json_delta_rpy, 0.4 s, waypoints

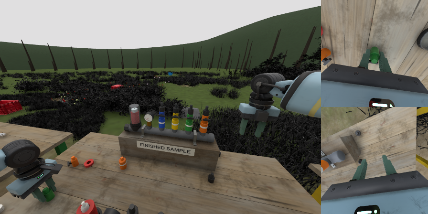R 602 -382 230, 0 -1 -100, -32 -95 1, 45. L 482 444 29, 1 -1 -100, -98 20 -1, 26. Base. Camera 217 0 500, 93 0 -37, 0 -100 0

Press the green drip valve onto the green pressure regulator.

{"right": {"position": {"x": 0.0, "y": 0.1, "z": -0.2}}, "left": {"position": {"x": 0.0, "y": -2.5, "z": 17.1}, "rotation": {"roll": 0.0, "pitch": 0.0, "yaw": -0.3}, "grip": 0.00}, "base": {"forward": 0.1, "left": -0.3, "turn_left": 0.0}}
